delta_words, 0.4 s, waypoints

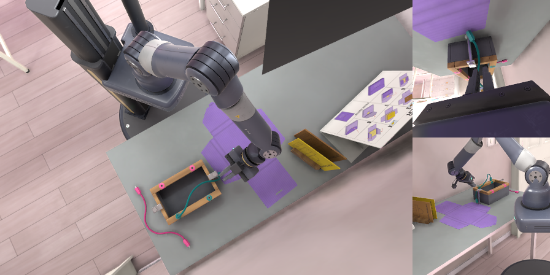R 58 1003 34, -57 72 -40, 62 5 -78, 10. Camera 1142, -1 99 17, 100 1 0

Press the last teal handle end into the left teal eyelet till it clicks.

R right 35 down 97 away 28 tipaway 25 cw 10 tipright 7 open 45
